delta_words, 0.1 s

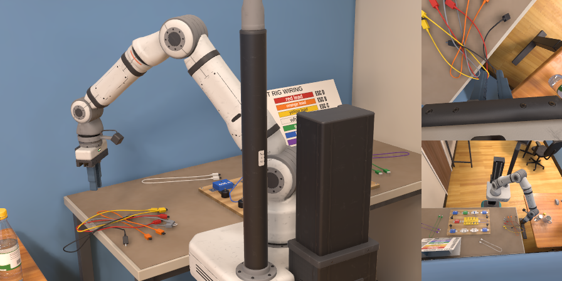R -351 598 1552, 1 100 0, -25 1 -97, 16. Base. Camera 1576, -1 29 96, 100 3 0

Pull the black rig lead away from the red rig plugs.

R left 24 down 15 away 4 ccw 16
